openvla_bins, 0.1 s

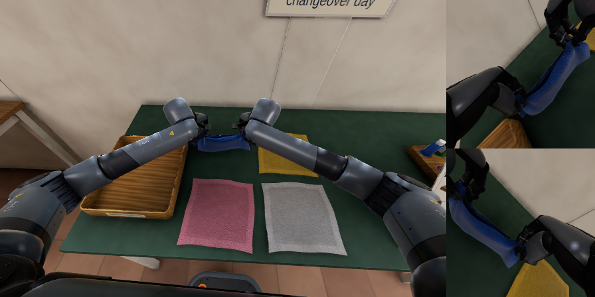R 90 -58 730, 0 63 77, -16 -76 62, 5, tips 19 40 121, 25 62 125, 6 62 125, -13 56 121. L -89 -55 734, 0 64 77, -26 74 -62, 4, tips 18 -41 121, 25 -62 125, 6 -62 125, -13 -55 121. Base. Head 4 50. Camera 628, 0 -64 -77

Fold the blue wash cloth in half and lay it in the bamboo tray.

127 124 122 128 128 128 0 128 128 128 128 128 128 128 128 128 128 128 128 127 124 122 128 128 128 0 128 128 128 128 128 128 128 128 128 128 128 128 128 128 128 128 128
